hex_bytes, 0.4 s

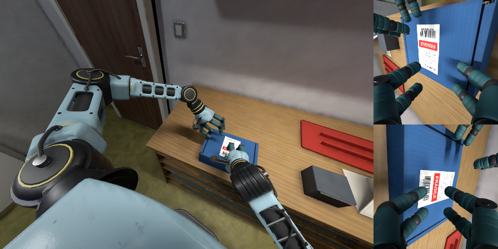R 186 468 240, 17 71 69, 18 -71 68, 24, tips 18 -19 131, 19 20 131, -19 20 131, -19 -20 131. L 138 459 352, 62 73 -28, -67 68 30, 51, tips 19 38 131, 19 -29 130, -19 -28 130, -19 35 131. Base. Camera 1417, 0 76 65, 100 0 0

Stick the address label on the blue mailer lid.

7739AC9F1800800800CFE8007D580E8008278188008338128007BA81280FB089377C07FA7F753680091081B80063B84C80063A84D80099B841800800800
